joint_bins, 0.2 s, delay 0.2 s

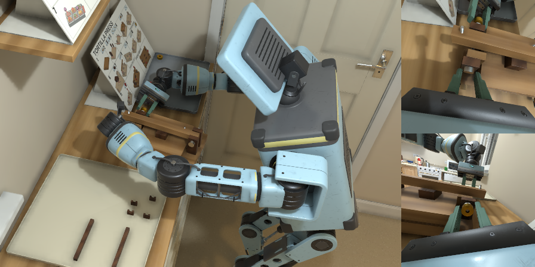R joints 63 36 -35 67 -43 70 -114, 591 -189 76, 16 99 -1, 90 -14 40, 33. L joints 109 8 -94 51 -56 64 -66, 613 -42 73, -9 -61 -79, -99 15 0, 28. Torso joints 430. Base. Camera 266 1184 1380, 5 -71 -71, -98 -17 10

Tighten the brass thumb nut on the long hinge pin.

131 130 122 127 134 126 164 44 130 149 124 174 113 92 137 17 128 128 128 128
